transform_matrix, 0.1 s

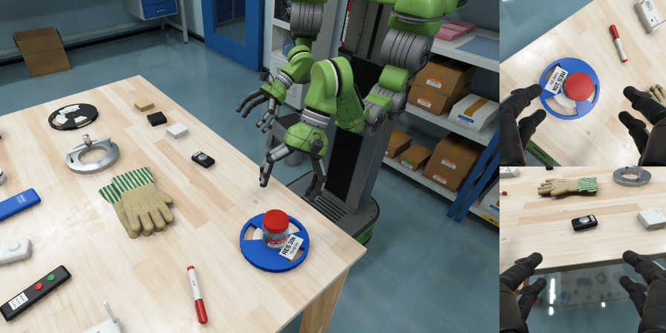R 439 -78 101, 79 -6 -62, -10 -99 -3, 100, tips 19 -58 147, 18 58 146, -18 58 147, -18 -58 147. L 633 279 173, 48 8 -87, 67 -68 31, 100, tips 19 58 146, 18 -58 146, -18 -57 146, -18 57 146. Camera 1044 635 694, -49 -58 -65, -77 64 0
right matrix: 0.610 -0.100 0.786 0.439 -0.088 -0.994 -0.058 -0.078 0.788 -0.034 -0.615 0.101; gripper: 0.100; thumb: 0.019 -0.058 0.147; index: 0.018 0.058 0.146; middle: -0.018 0.058 0.147; ring: -0.018 -0.058 0.147
left matrix: 0.565 0.668 0.485 0.633 0.732 -0.677 0.080 0.279 0.381 0.310 -0.871 0.173; gripper: 0.100; thumb: 0.019 0.058 0.146; index: 0.018 -0.058 0.146; middle: -0.018 -0.057 0.146; ring: -0.018 0.057 0.146

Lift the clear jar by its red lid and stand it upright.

done
